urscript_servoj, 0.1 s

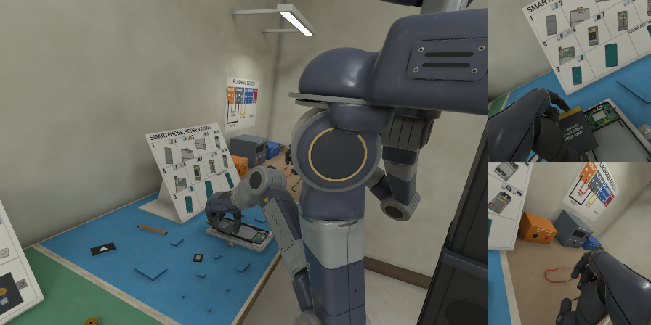R joints 86 34 -82 120 4 -74 41, 482 -360 120, 32 -12 -94, 82 -46 33, 22, tips 17 21 106, 17 72 108, 6 44 75, -10 40 66, -21 39 60. L joints 33 -9 -61 123 -28 -74 42, 416 74 56, 22 -19 -96, -95 -29 -16, 52, tips 15 0 124, 15 -89 125, 6 -45 63, -10 -43 56, -22 -41 51. Torso joints 567. Base. Camera -62 542 434, 64 -72 -28, -73 -68 8
servoj([1.4979, 0.6019, -1.4252, 2.0928, 0.0702, -1.2894, 0.7163]) # right
rq_move(197) # right
set_thumb([0.017, 0.021, 0.106]) # right
set_index([0.017, 0.072, 0.108]) # right
set_middle([0.006, 0.044, 0.075]) # right
set_ring([-0.010, 0.040, 0.066]) # right
set_little([-0.021, 0.039, 0.060]) # right
servoj([0.5818, -0.1548, -1.0658, 2.1477, -0.4805, -1.2903, 0.7274]) # left
rq_move(118) # left
set_thumb([0.015, 0.000, 0.124]) # left
set_index([0.015, -0.089, 0.125]) # left
set_middle([0.006, -0.045, 0.063]) # left
set_ring([-0.010, -0.043, 0.056]) # left
set_little([-0.022, -0.041, 0.051]) # left
set_torso([0.567])
set_base([0.000, 0.000, 0.0000])

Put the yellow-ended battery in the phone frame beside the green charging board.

servoj([1.4973, 0.6025, -1.4244, 2.0939, 0.0709, -1.2902, 0.7164]) # right
servoj([0.5642, -0.0799, -1.1663, 2.1129, -0.4054, -1.3946, 0.8988]) # left
rq_move(158) # left
set_thumb([0.016, -0.011, 0.125]) # left
set_index([0.015, -0.079, 0.126]) # left
set_little([-0.021, -0.041, 0.052]) # left
